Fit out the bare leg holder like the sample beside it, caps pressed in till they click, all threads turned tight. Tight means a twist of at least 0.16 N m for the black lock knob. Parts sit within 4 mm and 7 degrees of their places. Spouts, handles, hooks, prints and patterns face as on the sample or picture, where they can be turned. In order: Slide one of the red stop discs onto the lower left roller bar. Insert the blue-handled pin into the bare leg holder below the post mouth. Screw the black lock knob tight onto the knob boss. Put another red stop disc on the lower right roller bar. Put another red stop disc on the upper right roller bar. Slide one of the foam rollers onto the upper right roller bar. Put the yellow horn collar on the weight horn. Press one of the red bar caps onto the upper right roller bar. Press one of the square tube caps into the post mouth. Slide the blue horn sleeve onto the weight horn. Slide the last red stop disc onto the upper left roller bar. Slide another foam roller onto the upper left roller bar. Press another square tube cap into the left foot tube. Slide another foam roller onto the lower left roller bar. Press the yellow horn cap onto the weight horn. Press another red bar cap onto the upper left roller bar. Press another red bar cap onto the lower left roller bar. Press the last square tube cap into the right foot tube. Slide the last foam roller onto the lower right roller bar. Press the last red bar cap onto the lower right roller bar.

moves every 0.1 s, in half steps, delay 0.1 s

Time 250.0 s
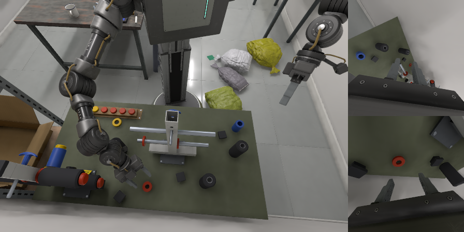C563 R468695269543582463578487561066e407626350 L591612323473574439442437449032e652554410

R510546476497492523500
R502524490497498512500
hold
R499502502500500500500
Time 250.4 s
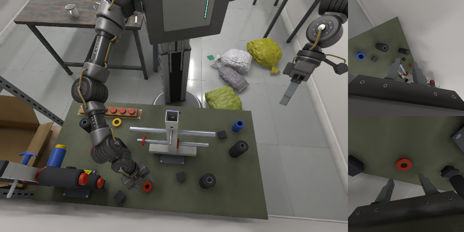C563 R469703265533587462575500566066e420626344 L591612323473574439442437449032e652554410

R500500500
hold
hold
R502512501
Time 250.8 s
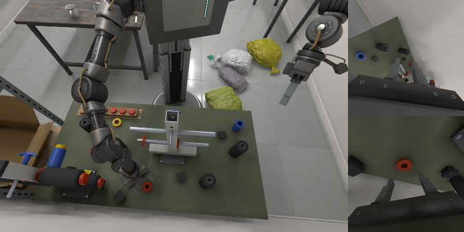C563 R469703265533587463575500566066e420626344 L591611323473574439442437449032e652554410

R502526501
R502544501
R501550498
R502544501
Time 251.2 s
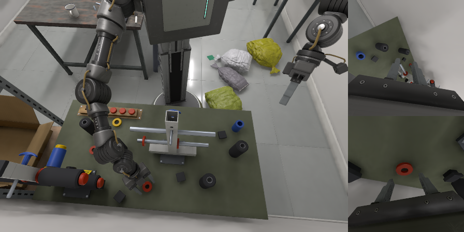C563 R470709265533587463575500566066e423628345 L591611323473574439442437449032e652554410

R500528500
R500512500
hold
hold
